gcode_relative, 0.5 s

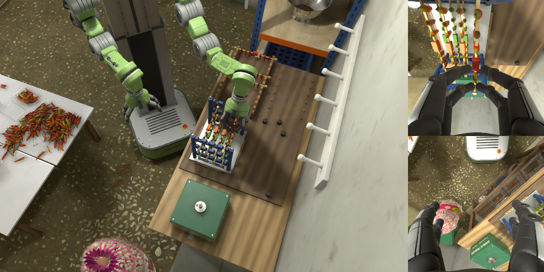R 442 -127 255, 0 0 -100, 0 100 0, 126, tips 18 -74 147, 18 74 147, -18 74 147, -18 -74 147. L 656 193 256, 23 -22 -95, 70 72 0, 15, tips 18 15 146, 18 -15 146, -18 -9 144, -18 7 144. Base. Camera 1180 -143 1373, -42 17 -89, 38 92 -1

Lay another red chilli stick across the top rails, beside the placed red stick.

T1 G91 G1 X-0.3 Y-0.2 Z0.1
T2 G91 G1 X-76.2 Y56.0 Z23.5 A-0.5 B-0.2 C20.5 S15.8
T2 M100 (middle) 0.0 -5.8 2.9
T2 M100 (ring) 0.0 7.6 2.9
